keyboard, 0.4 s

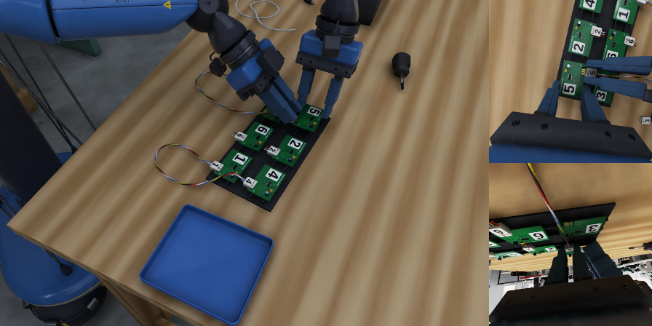R 75 466 472, 63 71 -32, 45 0 90, 14. L 123 472 492, -15 94 -30, -89 0 46, 39. Camera 506, -1 79 61, 100 1 0

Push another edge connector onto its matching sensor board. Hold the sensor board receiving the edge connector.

R> d6 s3 x14 L> a3 w1 e1 j1 x10
